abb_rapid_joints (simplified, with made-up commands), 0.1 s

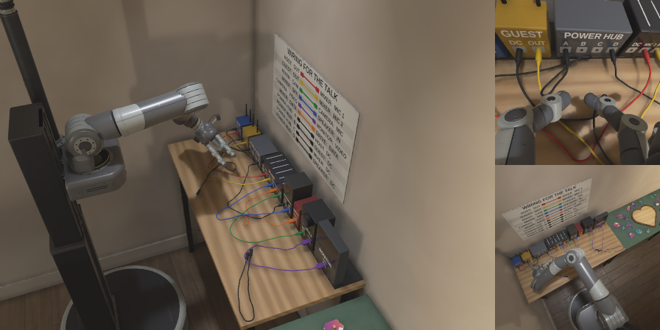R joints 2 79 51 102 78 -87 57, 639 272 86, 65 -19 -73, -14 -98 12, 18, tips 0 -22 176, 30 125 157, 0 20 178, -30 125 157. Torso joints 925. Base. Camera 155 -1349 1382, 26 72 -64, 94 -35 -1
MoveAbsJ [1.9,78.9,51.0,102.4,78.2,-87.2,57.0], v10, fine, tool0;
g_MoveTo 18.2;
Set_thumb [0.0,-21.9,175.6];
Set_index [30.3,124.7,156.9];
Set_middle [0.0,19.7,178.2];
Set_ring [-30.3,124.8,157.0];
Set_torso [924.5];
Set_base [0.0,0.0,0.0];

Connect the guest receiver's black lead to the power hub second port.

MoveAbsJ [1.9,78.9,51.0,102.3,78.2,-87.1,56.9], v10, fine, tool0;
g_MoveTo 45.8;
Set_thumb [0.0,-41.4,181.1];
Set_index [30.3,124.3,157.1];
Set_middle [0.0,41.2,182.7];
Set_ring [-30.3,124.7,157.0];
